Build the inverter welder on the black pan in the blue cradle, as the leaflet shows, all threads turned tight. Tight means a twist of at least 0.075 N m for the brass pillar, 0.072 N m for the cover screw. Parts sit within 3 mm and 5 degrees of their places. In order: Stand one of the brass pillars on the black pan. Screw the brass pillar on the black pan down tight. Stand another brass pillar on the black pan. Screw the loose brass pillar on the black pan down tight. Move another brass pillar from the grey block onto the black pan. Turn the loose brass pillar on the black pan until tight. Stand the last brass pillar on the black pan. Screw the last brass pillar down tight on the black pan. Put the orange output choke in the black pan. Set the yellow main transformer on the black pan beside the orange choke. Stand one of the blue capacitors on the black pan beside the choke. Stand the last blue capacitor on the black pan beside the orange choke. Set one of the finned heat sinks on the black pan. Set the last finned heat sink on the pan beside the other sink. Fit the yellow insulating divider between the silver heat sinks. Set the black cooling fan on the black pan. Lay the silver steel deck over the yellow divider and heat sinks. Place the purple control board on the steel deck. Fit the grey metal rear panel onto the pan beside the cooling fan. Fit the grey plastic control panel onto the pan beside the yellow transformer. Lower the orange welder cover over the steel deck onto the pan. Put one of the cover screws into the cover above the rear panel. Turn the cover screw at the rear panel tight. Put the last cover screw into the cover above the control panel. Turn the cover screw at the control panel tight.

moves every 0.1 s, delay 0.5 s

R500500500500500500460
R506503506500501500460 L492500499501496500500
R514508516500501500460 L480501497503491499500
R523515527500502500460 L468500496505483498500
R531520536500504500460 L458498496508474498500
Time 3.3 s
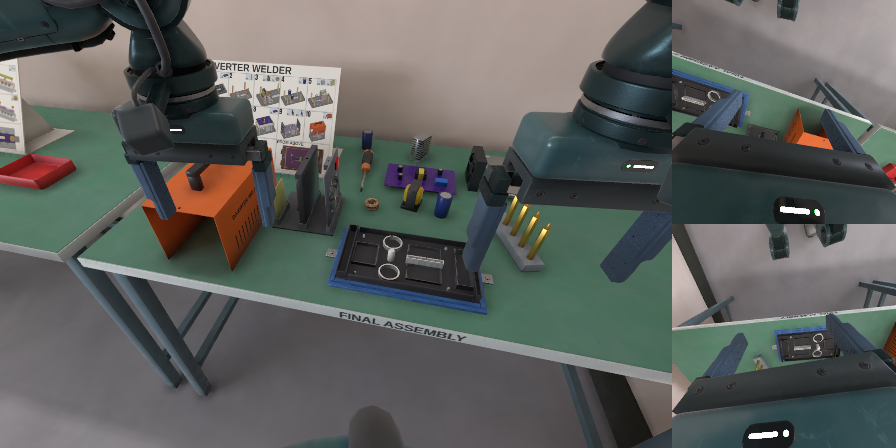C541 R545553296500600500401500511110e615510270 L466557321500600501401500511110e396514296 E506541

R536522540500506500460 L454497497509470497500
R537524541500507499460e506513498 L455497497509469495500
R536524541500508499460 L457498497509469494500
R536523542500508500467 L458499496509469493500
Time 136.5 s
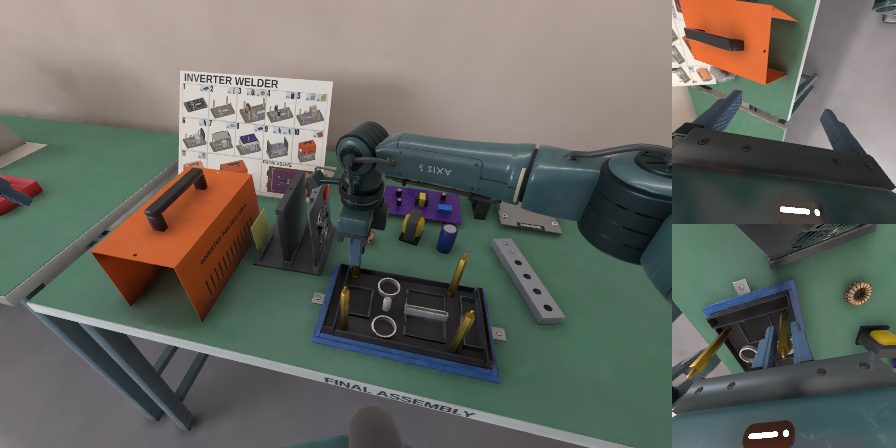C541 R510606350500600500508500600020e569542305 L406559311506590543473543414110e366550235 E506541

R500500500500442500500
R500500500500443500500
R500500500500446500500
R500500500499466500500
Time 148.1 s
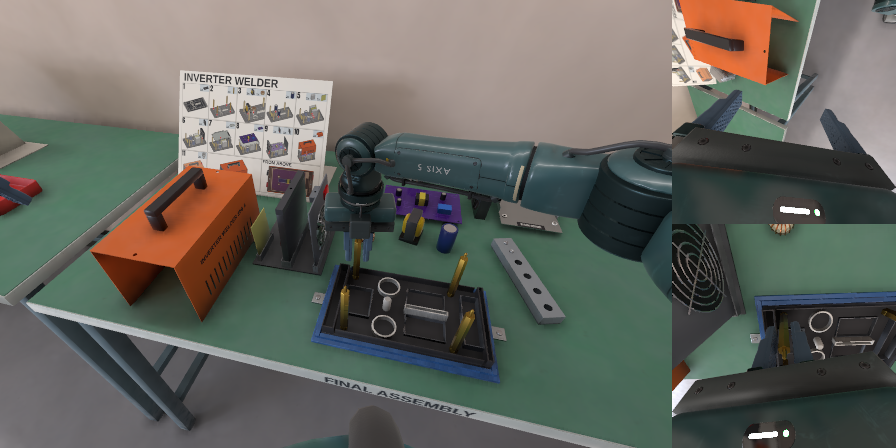C541 R510607350500600500598500517020e569541305 L406559311506590543473543414110e366550236 E506541

R500500500499442500500
R501500500499442500500
R500500500500442500500
R500500500500443500500
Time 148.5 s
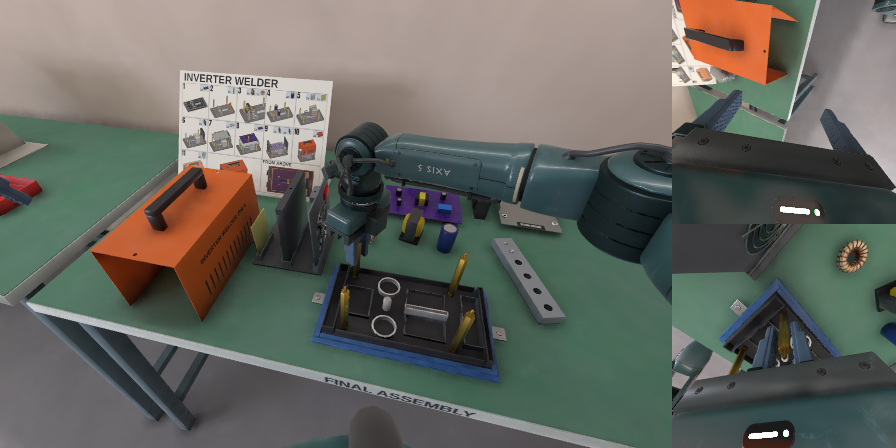C541 R510607350500600500550500587020e569542305 L406559311506590543473543414110e366550236 E506541

R500500500500443500500
R500500500499442500500
R500500500499443500500
R499500500500442500500
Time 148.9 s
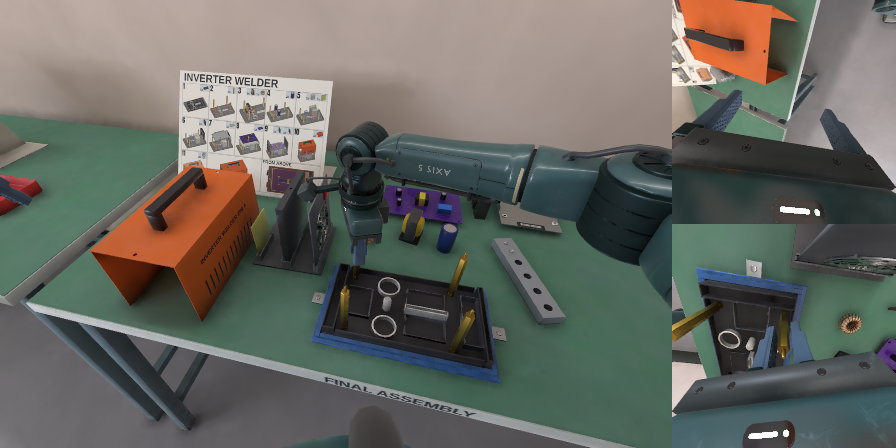C541 R510607350500600500465500594020e569542305 L406559311506590543473543414110e366550236 E506541

R500500500500446500500
R500500500500467500500
R500500500500488500500
hold
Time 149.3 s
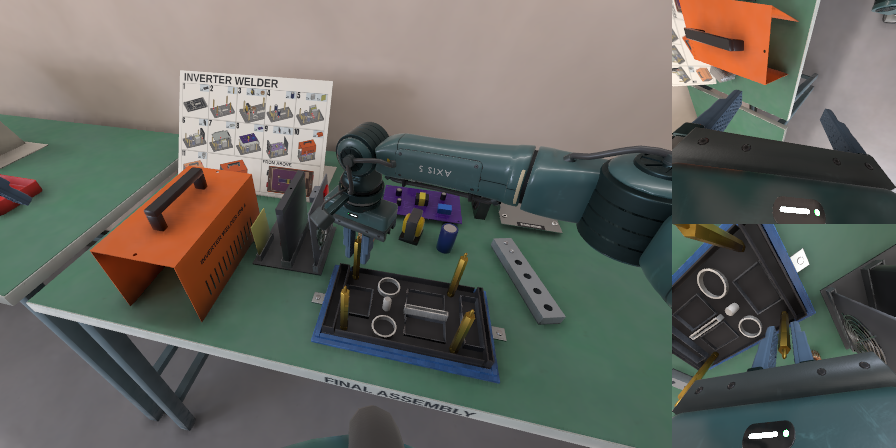C541 R510607350500600500410500544020e569542305 L406559311506590543473543414110e366550236 E506541

hold
R500500500500501500489
hold
hold
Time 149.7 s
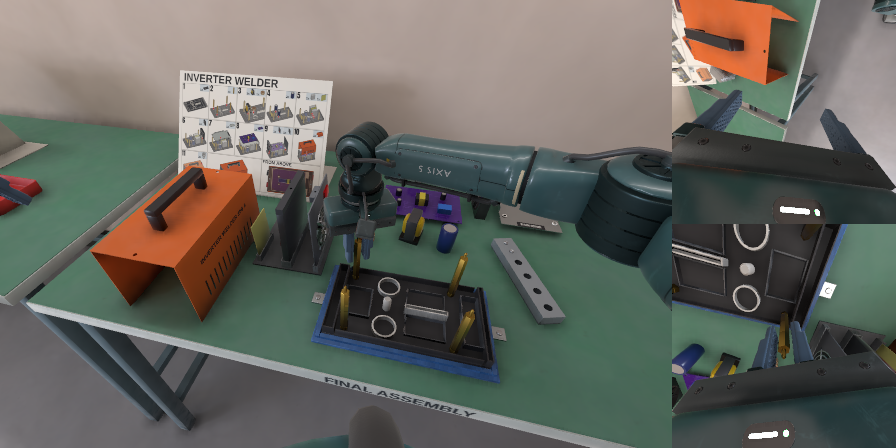C541 R510606350500600500404500472020e569543305 L406559311506590543473543414110e366550236 E506541

hold
R500500500500504500500
R500500500500523500500
R500500500500545500500
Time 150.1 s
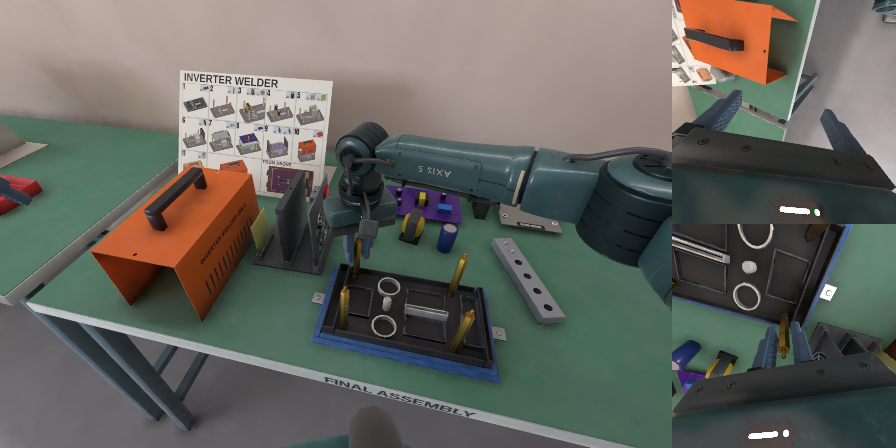C541 R510606350500600500404500472014e569543305 L406559311506590543473543414110e366550236 E506541

R500500500500555500500e498496501
R500500500500556500500
R500501500500557500500
R500501500500557500500
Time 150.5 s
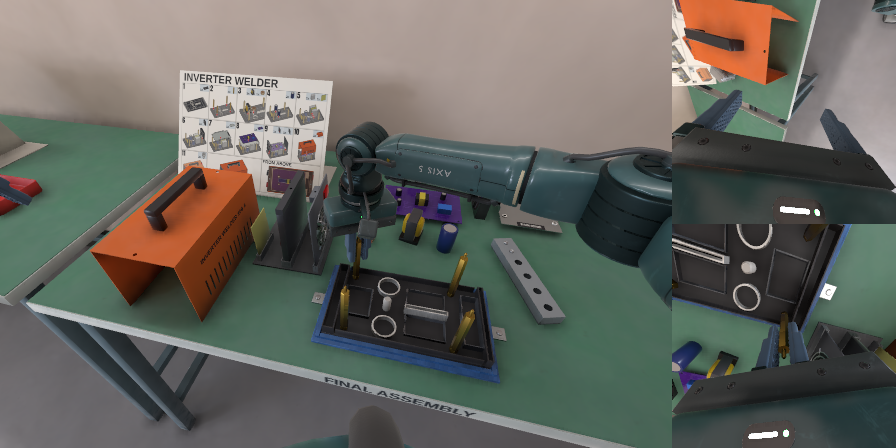C541 R510606350500600500402500479013e569543305 L406559311506590543473543414110e366550236 E506541

R500500500500557500500
R500500500500558500500
R500500500500558500500
R500500500500557499500
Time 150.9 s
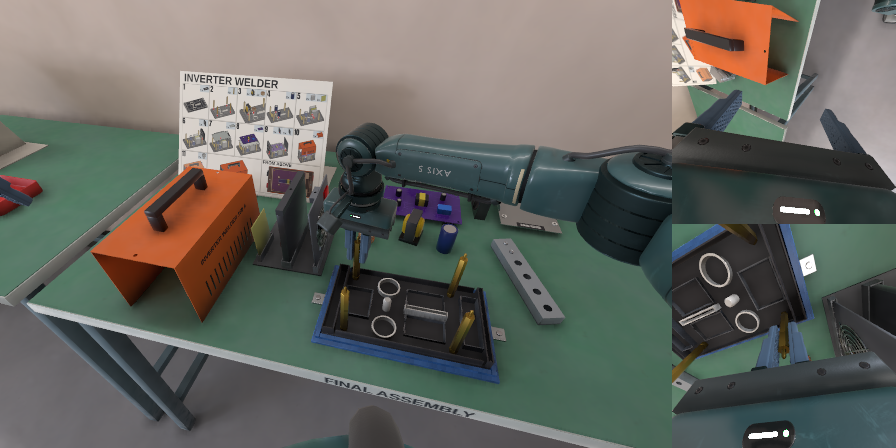C541 R510607350500600500418500557013e569542305 L406560311506590543473543414110e366550235 E506541

R500500500500557499500
R500500500500557500500
R500500500501557500500
R500500500501557499500
